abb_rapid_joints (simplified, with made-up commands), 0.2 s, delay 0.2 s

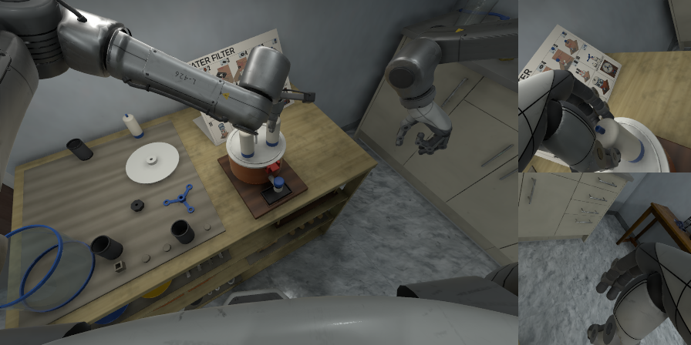R joints 90 79 -108 99 -94 96 -24, 490 -465 206, 0 0 -100, -51 -86 0, 42, tips 14 22 134, 26 79 135, 7 80 135, -11 44 71. L joints 96 30 -97 114 50 -70 105, 590 -95 232, -1 0 -100, -98 22 1, 33, tips 15 -26 134, 26 -75 136, 6 -74 136, -11 -44 69. Torso joints 779. Base. Head -6 56. Camera 127 -9 666, 56 -6 -83, -10 -100 0
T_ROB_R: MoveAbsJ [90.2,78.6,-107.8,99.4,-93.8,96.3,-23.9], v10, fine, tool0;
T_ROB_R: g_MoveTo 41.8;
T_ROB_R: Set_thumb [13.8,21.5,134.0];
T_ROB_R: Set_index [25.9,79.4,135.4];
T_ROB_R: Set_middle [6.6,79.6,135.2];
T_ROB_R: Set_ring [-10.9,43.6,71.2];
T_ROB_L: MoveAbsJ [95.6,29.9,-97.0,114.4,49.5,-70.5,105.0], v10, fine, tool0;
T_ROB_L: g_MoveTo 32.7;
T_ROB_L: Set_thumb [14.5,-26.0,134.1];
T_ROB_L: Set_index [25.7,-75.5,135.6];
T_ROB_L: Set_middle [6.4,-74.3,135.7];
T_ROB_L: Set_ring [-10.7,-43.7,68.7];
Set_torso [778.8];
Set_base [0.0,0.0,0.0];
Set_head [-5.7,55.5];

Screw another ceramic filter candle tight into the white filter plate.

T_ROB_R: MoveAbsJ [90.2,78.8,-107.8,99.4,-93.9,96.2,-24.1], v10, fine, tool0;
T_ROB_R: g_MoveTo 42.0;
T_ROB_R: Set_thumb [14.3,21.3,134.0];
T_ROB_R: Set_middle [6.3,79.9,135.1];
T_ROB_R: Set_ring [-10.9,43.6,71.3];
T_ROB_L: MoveAbsJ [96.7,37.0,-100.9,112.1,55.0,-37.7,63.5], v150, fine, tool0;
T_ROB_L: g_MoveTo 35.0;
T_ROB_L: Set_thumb [14.6,-24.4,133.9];
T_ROB_L: Set_index [25.5,-76.9,135.1];
T_ROB_L: Set_middle [6.3,-75.3,135.5];
T_ROB_L: Set_ring [-10.7,-43.7,69.7];
Set_head [-5.7,55.4];
